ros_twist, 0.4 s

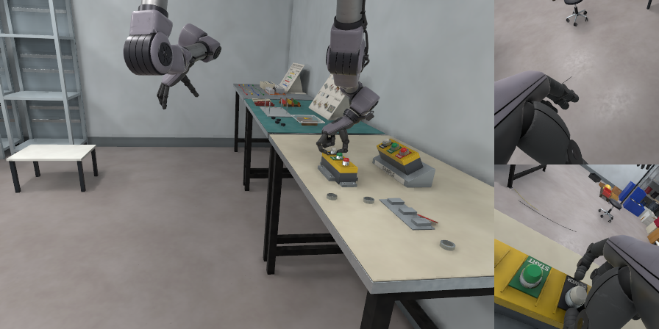R 408 -187 856, -8 -3 -100, -40 92 1, 22, tips 15 21 109, 23 72 109, 5 45 64, -12 42 57, -28 39 52. L 251 345 1023, 40 -8 -92, 49 -82 28, 96, tips 15 12 123, 26 -105 124, 5 -106 125, -16 -106 122, -40 -102 103. Base. Camera -763 -347 1211, 87 36 -34, 40 -92 4

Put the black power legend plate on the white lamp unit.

right_twist: {linear: {x: 0.000, y: 0.000, z: 0.006}, angular: {x: 0.00, y: 0.00, z: 0.00}}
right_gripper: {position: 0.020}
right_thumb: {thumb_x: -0.001, thumb_y: -0.008, thumb_z: 0.002}
right_index: {index_x: 0.000, index_y: 0.009, index_z: 0.003}
right_middle: {middle_x: 0.000, middle_y: 0.000, middle_z: 0.000}
right_ring: {ring_x: 0.000, ring_y: 0.000, ring_z: 0.000}
right_little: {little_x: 0.000, little_y: 0.000, little_z: 0.000}
left_twist: {linear: {x: 0.000, y: 0.000, z: 0.000}, angular: {x: 0.00, y: 0.00, z: 0.00}}
left_gripper: {position: 0.096}
left_thumb: {thumb_x: 0.000, thumb_y: 0.000, thumb_z: 0.000}
left_index: {index_x: 0.000, index_y: 0.000, index_z: 0.000}
left_middle: {middle_x: 0.000, middle_y: 0.000, middle_z: 0.000}
left_ring: {ring_x: 0.000, ring_y: 0.000, ring_z: 0.000}
left_little: {little_x: 0.000, little_y: 0.000, little_z: 0.000}
cmd_vel: {linear: {x: 0.000, y: 0.000}, angular: {z: 0.000}}
